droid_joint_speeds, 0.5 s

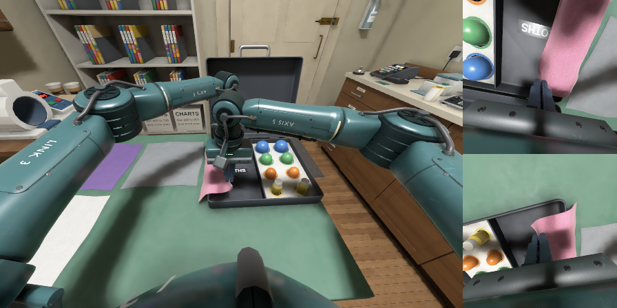R joints 91 8 -87 90 -88 93 -106, 417 45 73, -1 1 -100, -14 99 1, 2. L joints 97 8 -100 50 -79 87 -131, 596 70 71, -1 -1 -100, -15 99 -1, 2. Torso joints 261. Base. Head 6 40. Camera 114 8 419, 76 7 -65, 10 -100 0

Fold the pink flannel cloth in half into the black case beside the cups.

[-0.06, 0.17, -0.05, 0.12, -0.06, -0.06, -0.05, 0.98, -0.08, -0.20, -0.01, -0.24, -0.02, -0.04, -0.04, 1.00, 0.000, 0.000, 0.000, 0.000, 0.00, 0.00]
